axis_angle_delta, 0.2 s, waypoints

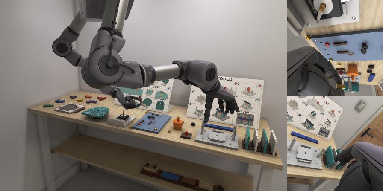R 359 -321 221, 13 3 -99, 96 26 14, 96, tips 15 -12 123, 26 105 124, 5 106 125, -16 106 122, -40 102 103. L 222 155 135, 90 -41 11, 12 50 86, 2, tips 15 -34 125, 21 -57 126, 5 -44 67, -12 -41 59, -27 -39 54. Base. Camera -177 -902 511, 36 89 -28, 93 -37 2

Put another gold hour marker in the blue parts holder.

right position: 0.0 0.0 0.0; thumb: 0.0 0.0 0.0; ring: 0.0 0.0 0.0; little: 0.0 0.0 0.0
left position: -0.2 -0.8 -0.6; rotation: -0.71 0.54 0.44 9.1; gripper: 0.0; thumb: 0.1 -0.7 -0.2; index: -0.1 0.6 -0.2; middle: 0.0 0.0 0.0; ring: 0.0 0.0 0.0; little: 0.0 0.0 0.0
